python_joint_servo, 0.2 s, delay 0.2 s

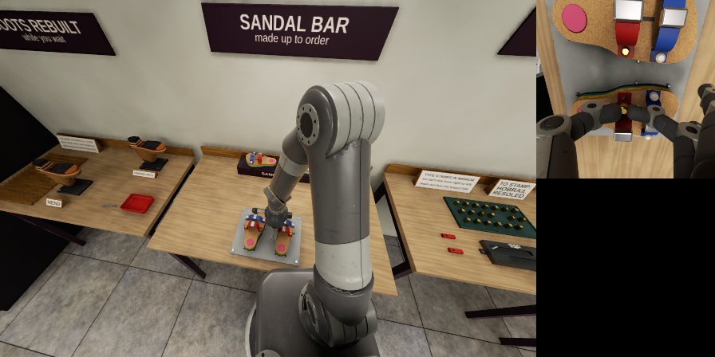R joints -12 26 8 138 -18 19 38, 390 115 908, 0 0 -100, 98 -19 0, 6, tips 0 -17 159, 30 105 171, 0 12 161, -30 106 171. Torso joints 836. Base. Camera 17 155 1702, 65 -1 -76, -1 -100 0
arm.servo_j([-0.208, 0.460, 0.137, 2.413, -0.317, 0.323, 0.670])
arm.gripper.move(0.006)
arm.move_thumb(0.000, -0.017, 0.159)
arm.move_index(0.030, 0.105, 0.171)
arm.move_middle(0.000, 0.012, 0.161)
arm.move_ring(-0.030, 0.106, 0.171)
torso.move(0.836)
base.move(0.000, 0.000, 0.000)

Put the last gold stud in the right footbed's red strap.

arm.servo_j([-0.221, 0.517, 0.118, 2.410, -0.313, 0.255, 0.687])
arm.gripper.move(0.000)
arm.move_thumb(0.000, -0.013, 0.157)
arm.move_index(0.030, 0.106, 0.171)
arm.move_middle(0.000, 0.006, 0.158)
